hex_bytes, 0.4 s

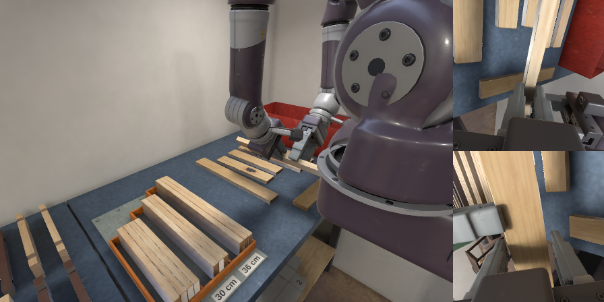R 196 314 568, -50 71 -49, 50 70 50, 58. L 145 297 582, 49 71 51, 50 -71 50, 13. Base. Camera 456, -1 44 90, 100 2 0

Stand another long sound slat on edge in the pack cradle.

80280173D8008008006348057FD7F4800800800FF4800800800
